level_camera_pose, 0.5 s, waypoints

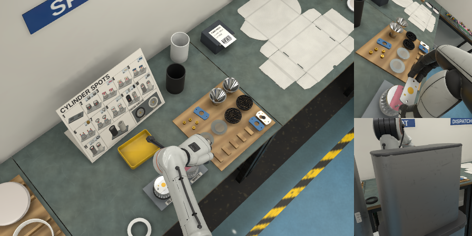R 110 1418 544, 0 100 3, 75 -2 66, 66, tips 22 23 176, 34 110 178, 9 110 178, -15 61 79, -31 60 72. Base. Camera 1566, 4 89 45, 100 -4 0
R528854386500600503575498566066t500500500i500500500m500500500r500500500l500500500 B500500500

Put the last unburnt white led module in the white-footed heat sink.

R528856386499600502575499567052t501509499i499495499m500495499r500501500l501499501
